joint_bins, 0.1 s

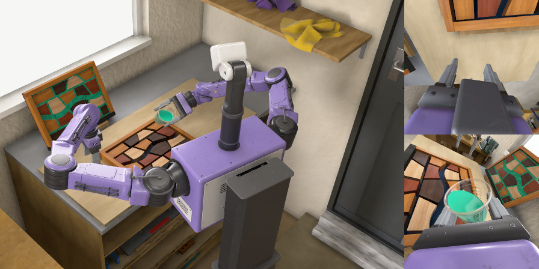R joints 98 43 57 86 22 -48 43, 571 -64 116, 10 94 -34, 78 13 61, 68. L joints 105 58 69 102 -54 -97 -19, 510 279 100, 0 0 -100, -100 0 0, 63. Torso joints 756. Base. Camera -855 772 1457, 61 -45 -65, -56 -83 5

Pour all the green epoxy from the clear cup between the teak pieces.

128 128 128 129 128 128 128 180 128 128 128 128 128 128 128 170 128 128 128 128
